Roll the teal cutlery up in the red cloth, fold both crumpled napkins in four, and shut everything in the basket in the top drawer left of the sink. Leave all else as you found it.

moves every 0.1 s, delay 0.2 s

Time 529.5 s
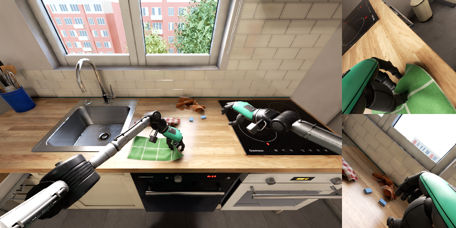C540 R567602363479588543462452579042t515518624i521576625m504575626r487576621l472577609e623560249 L504643351498600501400498504015t515462625i521414625m504451626r487446622l472446610e438585284 E500539

Li500507500r500502500l501501500
Lt498496498
Lt498496498l500502500
Lt498495498i500507499r500502500
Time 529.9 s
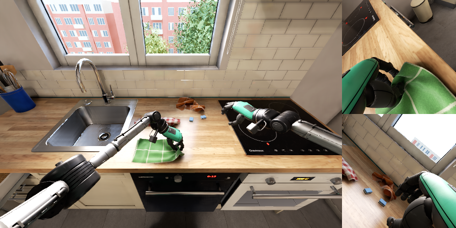C540 R567602363479588543462452579042t515518624i521576625m504575626r487576621l472577609e623560249 L504643351498600500400498504000t519443617i521424625m503456623r487439622l472438610e438585284 E500539

hold
L498502500
L497500500t498495498l500501500
L497497500i499507499
L498492500t498494497r500501500
L498488500
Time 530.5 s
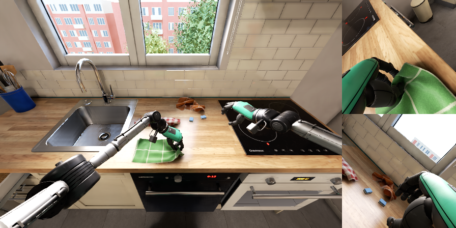C540 R567602363479588543462452579042t515518624i521576625m504575626r487576621l472577609e623560249 L503643351498600500400498504000t519443618i521425625m503455623r487442622l472440610e438585284 E500539

L497488501i500507499
L496489501
L495489502
L494490502
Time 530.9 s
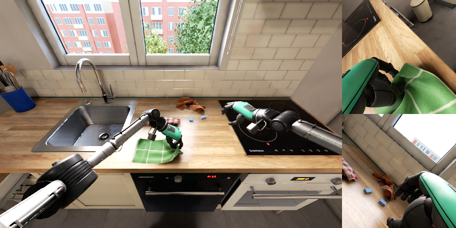C540 R567602363479588543462452579042t515518624i521576625m504575626r487576621l472577609e623560249 L502639351498600500400498504000t519442618i521426625m503455624r487443622l472441610e437585284 E500539

L493491502l500501500
L493491502
L493490502
L495491501
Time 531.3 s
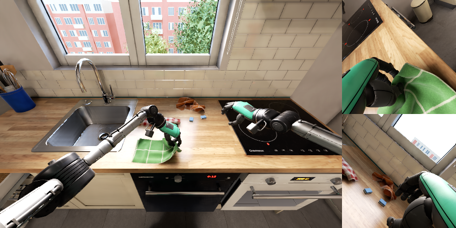C540 R567602363479588543462452579042t515518624i521576625m504575626r487576621l472577609e623560249 L500635351498600500400498504000t519442618i521426625m503455624r487443622l472441610e435584284 E500539

L496493501
L497495501
hold
hold
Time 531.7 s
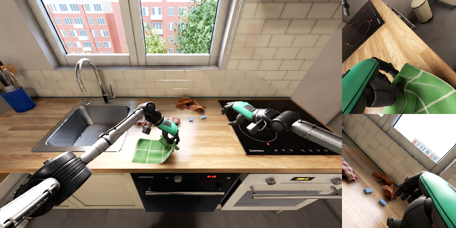C540 R567602363479588543462452579042t515518624i521576625m504575626r487576621l472577609e623560249 L498632352498600500400498504000t519442618i521426625m503455624r487443622l472442610e433583284 E500539

hold
hold
hold
L502501499
L504503499
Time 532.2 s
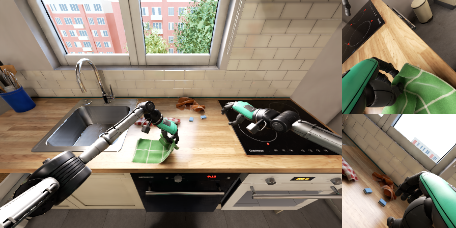C540 R567602363479588543462452579042t515518624i521576625m504575626r487576621l472577609e623560249 L497631352498600500400498504000t519442618i521426625m503455624r487443622l472442610e433583285 E500539

L507505499
L509506499
L510507499
L510508498
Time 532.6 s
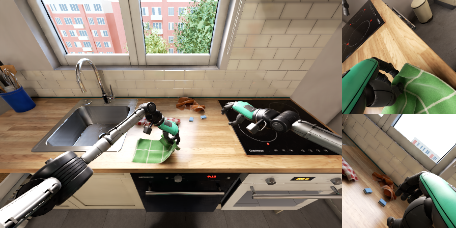C540 R567602363479588543462452579042t515518624i521576625m504575626r487576621l472577609e623560249 L499633352497600500400497504000t519442618i521426625m503455624r487443622l472442610e434583285 E500539

L509509498
L509509499
L508509500
L507509500
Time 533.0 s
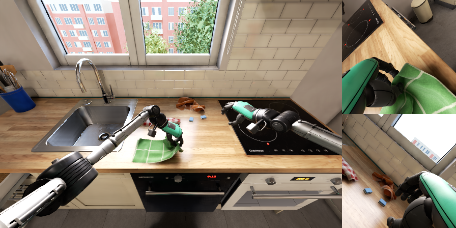C540 R567602363479588543462452579042t515518624i521576625m504575626r487576621l472577609e623560249 L503636351497600500400497504000t519442618i521426625m503455624r487443622l472442610e437584285 E500539

L506509499
L504510500
L501508500
L499506500
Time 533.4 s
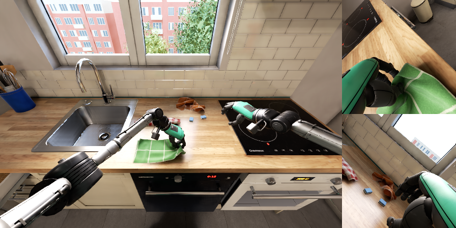C540 R567602363479588543462452579042t515518624i521576625m504575626r487576621l472577609e623560249 L506640351497600500400497504000t519442618i521426625m503455624r487443622l472442610e440584285 E500539

hold
hold
hold
hold
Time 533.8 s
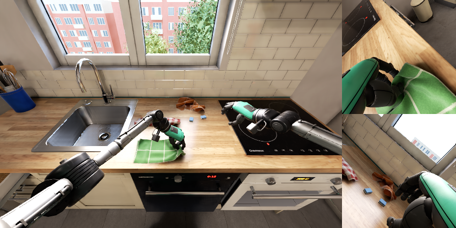C540 R567602363479588543462452579042t515518624i521576625m504575626r487576621l472577609e623560249 L506642351498600500400498504000t519442618i521426625m503455624r487443622l472442610e441584285 E500539

Lt498499499i500505499m501500500r500497500l500497500
Lt497519505i500498500m499484503r500486501l499489502
Lt496539507i500490500m499465503r500475501l500478501
Lt496544506i500487501m500463503r501480500l501477500
Lt498537501m502476499l501482498
Lt499520499m501491498r500491499l501490498
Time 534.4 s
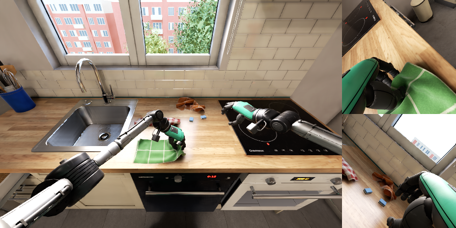C540 R567602363479588543462452579042t515518624i521576625m504575626r487576621l472577609e623560249 L506643351498600500400498504012t517459623i521423625m503439626r487430623l471430611e441584285 E500539

Lt499508499m501494498
Lm500497500
Lm500498500
hold
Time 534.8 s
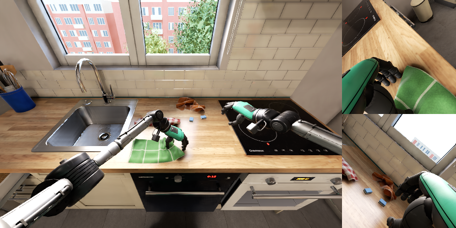C540 R567602363479588543462452579042t515518624i521576625m504575626r487576621l472577609e623560249 L506643351498600500400498504064t515493624i521414626m504415625r488414622l472411609e441584285 E500539

hold
L501500500
hold
L501499500
hold
L501499500
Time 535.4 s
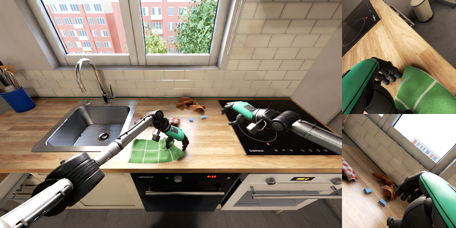C540 R567602363479588543462452579042t515518624i521576625m504575626r487576621l472577609e623560249 L506643351498600500400498504065t515493624i521414626m504413625r487413622l473411609e441584285 E500539

hold
L502500500
L503500500
L504499500
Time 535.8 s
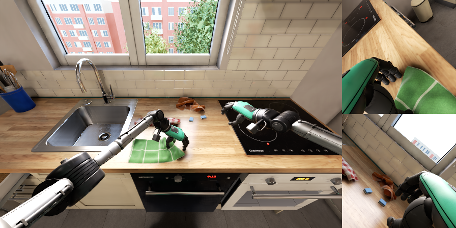C540 R567602363479588543462452579042t515518624i521576625m504575626r487576621l472577609e623560249 L507642351498600500400498504065t515493624i521414626m504413625r487413622l473411609e441584285 E500539

L504499500
L505499500
L505500500
L505500500
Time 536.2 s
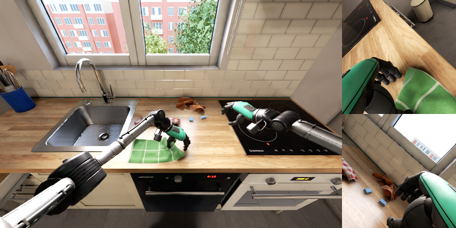C540 R567602363479588543462452579042t515518624i521576625m504575626r487576621l472577609e623560249 L508642351498600500400498504065t515493624i521414626m504413625r487413622l473411609e442584285 E500539

L505500500
L505499500
L504499500
L504499499
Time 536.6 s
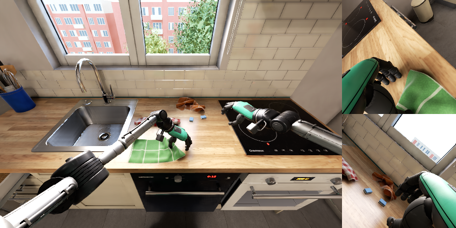C540 R567602363479588543462452579042t515518624i521576625m504575626r487576621l472577609e623560249 L510642351498600500400498504065t515493624i521414626m504413625r487413622l473411609e444583285 E500539

L505498499
L505494500
L504490500500500499500
L503487500
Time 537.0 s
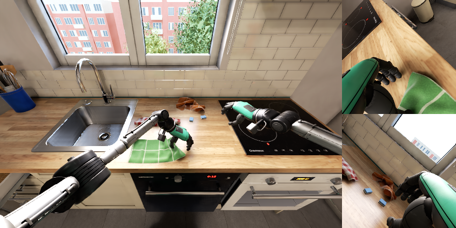C540 R567602363479588543462452579042t515518624i521576625m504575626r487576621l472577609e623560249 L512642351497600500400497504065t515493624i521414626m504413625r487413622l473411609e445583286 E500539

L502486499500500498500
L502486500
L502488500499499499500
L502490500
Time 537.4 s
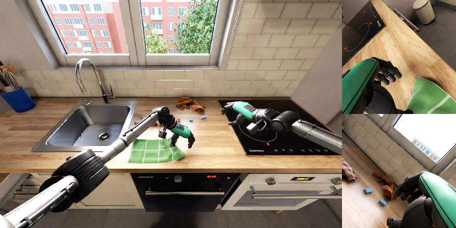C540 R567602363479588543462452579042t515518624i521576625m504575626r487576621l472577609e623560249 L514637351500600500400500504065t515493624i521414626m504413625r487413622l473411609e445583286 E500539

L502493500
hold
hold
hold
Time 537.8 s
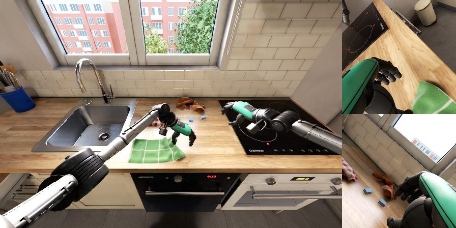C540 R567602363479588543462452579042t515518624i521576625m504575626r487576621l472577609e623560249 L514633351500600500400500503065t515493624i521414626m504413625r487413622l473411609e444582286 E500539

L495497499t500494500i500504499m500506500r500505500l500505500
L490493499i500510499m500511500r500511500l500510500
L481490499500500499500t500494500i500505500m500505500r500506500l500504500
L474489498t500495500i500505500m500505500r500505500l500504500
L466491497500499499500t500496500i500503500
